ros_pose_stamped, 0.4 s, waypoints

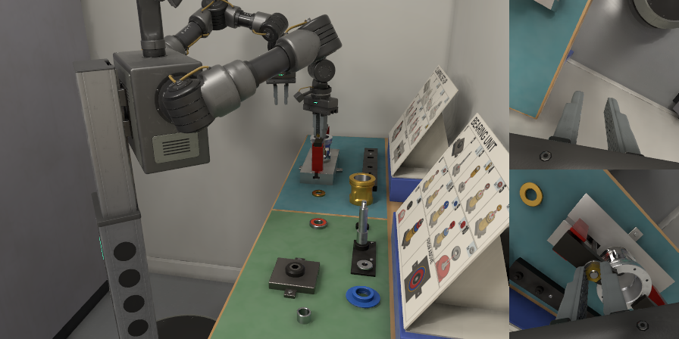R 560 -21 158, -1 0 -100, -32 95 0, 16. L 565 281 202, 0 0 -100, -92 38 0, 26. Base. Camera -177 -1248 608, 35 86 -37, 92 -39 -4
right_pose: {position: {x: 0.5598, y: -0.0205, z: 0.1584}, orientation: {x: 0.160, y: -0.987, z: -0.002, w: 0.003}}
right_gripper: {position: 0.0158}
left_pose: {position: {x: 0.5653, y: 0.2809, z: 0.2024}, orientation: {x: 0.555, y: -0.832, z: -0.001, w: 0.002}}
left_gripper: {position: 0.0258}
base: {forward: 0.0000, left: 0.0000, turn_left: 0.000}

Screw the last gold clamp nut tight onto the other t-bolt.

right_pose: {position: {x: 0.5598, y: -0.0200, z: 0.1577}, orientation: {x: 0.179, y: -0.984, z: -0.005, w: 0.006}}
right_gripper: {position: 0.0268}
left_pose: {position: {x: 0.5656, y: 0.2810, z: 0.2022}, orientation: {x: 0.555, y: -0.832, z: -0.001, w: 0.002}}
